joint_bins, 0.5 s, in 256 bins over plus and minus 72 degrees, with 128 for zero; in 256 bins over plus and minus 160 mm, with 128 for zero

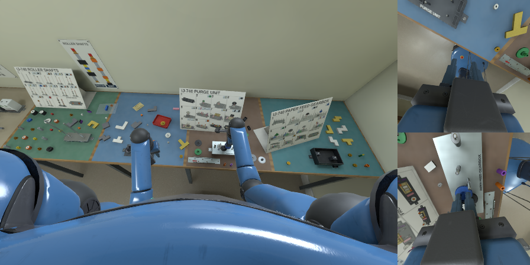R joints -6 10 83 0 -94 97, 498 -169 891, 0 0 -100, -100 1 0, 11. L joints 9 -8 117 0 -108 8, 375 265 960, 0 0 -100, 30 -95 0, 33. Torso joints 817. Base. Camera 97 3 1726, 50 2 -87, 5 -100 0

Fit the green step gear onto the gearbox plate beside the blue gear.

128 128 128 128 128 128 64 128 128 128 128 128 128 91 128 128 128 128
